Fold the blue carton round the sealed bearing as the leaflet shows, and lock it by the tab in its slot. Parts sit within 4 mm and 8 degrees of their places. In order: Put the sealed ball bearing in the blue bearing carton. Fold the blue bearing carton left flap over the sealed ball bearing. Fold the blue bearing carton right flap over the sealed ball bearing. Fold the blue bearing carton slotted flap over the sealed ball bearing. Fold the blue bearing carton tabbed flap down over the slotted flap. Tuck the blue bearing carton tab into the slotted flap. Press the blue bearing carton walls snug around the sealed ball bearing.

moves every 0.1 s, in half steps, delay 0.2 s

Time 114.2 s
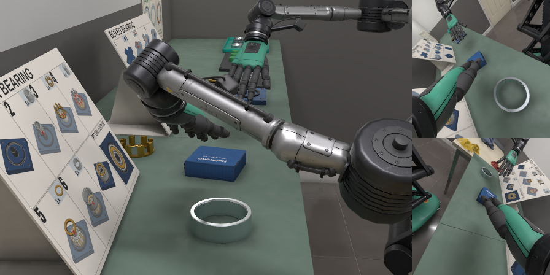C519 R527583559500600500467500406029t556604574i527643596m505654602r482645597l460623585e612539607 L491584449502600505470506405029t556396575i527356597m505349605r482355597l460378585e549561387

hold
hold
R502498499
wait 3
R501500502 L504498518500486500500
R501500506 L507496538500470500500
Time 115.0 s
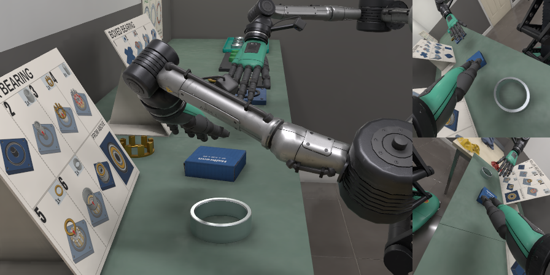C519 R527583559500600500467500406029t556604574i527643596m505654602r482645597l460623585e612539607 L491584449502600505470506405029t556396575i527356597m505349605r482355597l460378585e549561387

R504498510 L511496556498458501500
R504498510 L514496564498450501500
R504498510 L515496570499446503500
R504500510 L514496572501446502500
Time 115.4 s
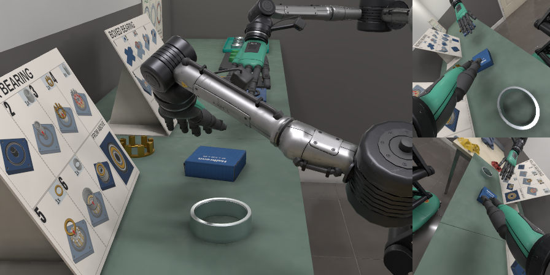C519 R528583560500600500467500406029t556604574i527643596m505654602r482645597l460623585e612539607 L493584461501600504501504400029t556396575i527356597m505349605r482355597l460378585e551561385

R504498510 L514496572500446500500
R504500510 L514496572500446500500
R504498510 L514496569498446501500
R504500510 L513498567498446501500
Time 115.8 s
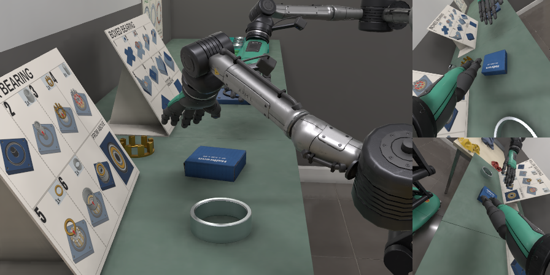C519 R528583562500600500467500406029t556604574i527643596m505654602r482645597l460623585e613539608 L496583473500600503533503406029t556396575i527356597m505349605r482355597l460378585e551562386

R504498510 L513502563498446501500
R504500510 L512504561500446500500
R505498511 L511504559500446500500
R503500512 L511504559500446500500
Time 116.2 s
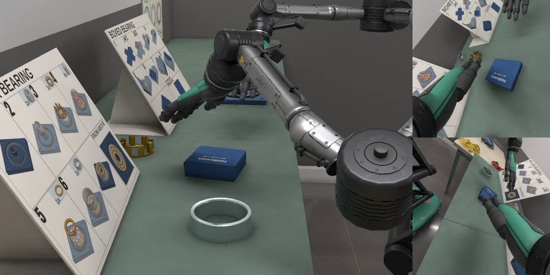C519 R529583564500600500467500406029t556604574i527643596m505654602r482645597l460623585e614539608 L499584485499600502565502424029t556396575i527356597m505349605r482355597l460378585e546567394

R502500511 L511504559497446499500
R504500510 L512506558497448499500
R504498510 L511504552497454499500
R503498508 L509504541500462500500e478508563
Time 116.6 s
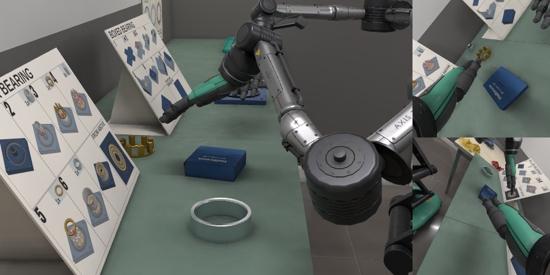C519 R530583566500600500467500406029t556604574i527643596m505654602r482645597l460623585e615539608 L501586498500600501591500457029t556396575i527356597m505349605r482355597l460378585e540572410

L505502523500478500500
L503502508
hold
hold
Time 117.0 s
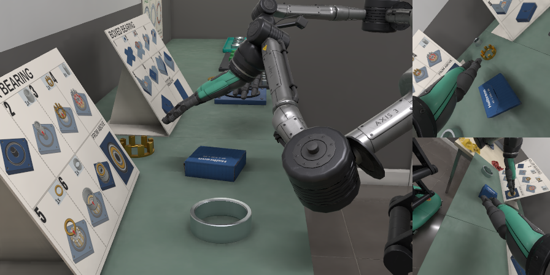C519 R530583567500600500467500406029t556604574i527643596m505654602r482645597l460623585e616540609 L502586503500600501596500470029t556396575i527356597m505349605r482355597l460378585e537573418

hold
hold
Lm500499498
Lt514508503i499502502m500502501
Lt529536516i497506505m500506502r501502502l501499500
